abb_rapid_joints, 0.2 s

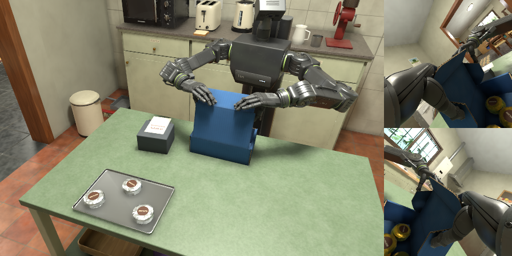R joints 81 20 -52 57 116 -55 -48, 671 -7 191, 20 63 -75, 28 70 65, 81, tips 14 -9 102, 17 88 104, 4 89 105, -10 90 103, -24 88 86. L joints 80 48 -62 86 111 -36 -26, 646 136 191, 39 -53 -75, -49 57 -66, 81, tips 13 8 103, 18 -90 104, 3 -90 105, -11 -90 102, -24 -88 86. Torso joints 570. Base. Camera 1469 363 697, -73 -39 -57, -48 88 2
T_ROB_R: MoveAbsJ [80.7,20.3,-51.6,57.4,116.0,-54.6,-47.7], vmax, fine, tool0;
T_ROB_R: g_MoveTo 80.6;
T_ROB_R: Set_thumb [13.7,-8.7,102.2];
T_ROB_R: Set_index [17.4,88.4,104.5];
T_ROB_R: Set_middle [3.5,89.5,105.0];
T_ROB_R: Set_ring [-10.3,90.0,102.6];
T_ROB_R: Set_little [-23.7,87.9,85.7];
T_ROB_L: MoveAbsJ [80.2,48.5,-61.8,85.8,111.0,-36.2,-26.1], vmax, fine, tool0;
T_ROB_L: g_MoveTo 80.6;
T_ROB_L: Set_thumb [12.8,8.5,102.9];
T_ROB_L: Set_index [17.5,-89.6,104.0];
T_ROB_L: Set_middle [3.4,-89.6,105.2];
T_ROB_L: Set_ring [-10.5,-90.1,102.1];
T_ROB_L: Set_little [-23.6,-88.0,85.7];
Set_torso [570.2];
Set_base [0.0,0.0,0.0];

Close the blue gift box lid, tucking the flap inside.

T_ROB_R: MoveAbsJ [74.0,24.0,-48.6,66.2,119.8,-53.6,-58.9], vmax, fine, tool0;
T_ROB_R: Set_thumb [15.8,-7.3,103.0];
T_ROB_R: Set_index [17.8,88.6,104.8];
T_ROB_R: Set_middle [3.6,89.9,105.7];
T_ROB_R: Set_ring [-10.3,90.1,102.5];
T_ROB_R: Set_little [-23.8,88.0,85.9];
T_ROB_L: MoveAbsJ [72.3,51.1,-56.5,92.5,114.9,-33.2,-39.8], vmax, fine, tool0;
T_ROB_L: Set_thumb [14.2,6.4,103.5];
T_ROB_L: Set_index [17.8,-89.0,104.3];
T_ROB_L: Set_middle [3.3,-89.5,105.3];
T_ROB_L: Set_ring [-10.6,-90.1,102.1];
T_ROB_L: Set_little [-23.6,-87.9,85.7];
Set_base [0.0,0.2,0.0];
